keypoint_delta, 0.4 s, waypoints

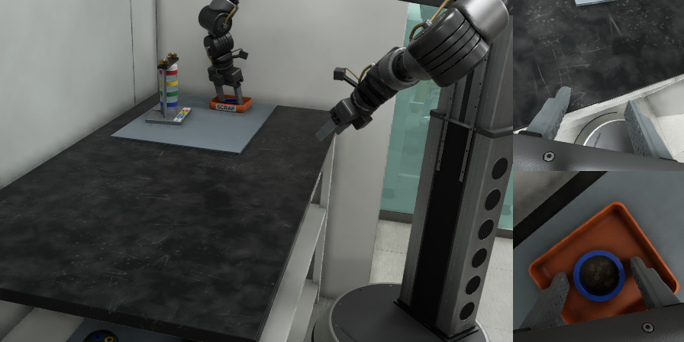R -65 535 1842, 19 95 25, 78 0 -62, 70. L 201 453 1316, -46 76 45, 70 0 72, 62. Base. Camera 1348, 2 39 92, 100 -4 0

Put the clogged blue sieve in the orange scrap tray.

R506445476 L500500500 B500500500
